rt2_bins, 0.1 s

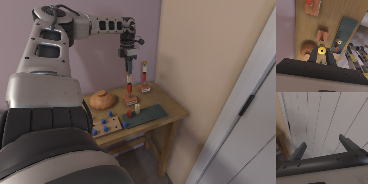R 339 -377 380, 92 35 -18, 39 -81 43, 110. L 391 587 210, 0 0 -100, -16 -99 0, 26. Base. Head 55 33. Camera 92 73 466, 48 68 -55, 82 -57 0

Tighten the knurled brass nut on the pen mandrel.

0 128 128 128 128 128 128 0 128 128 128 128 128 111 212 128 128 128 128 128
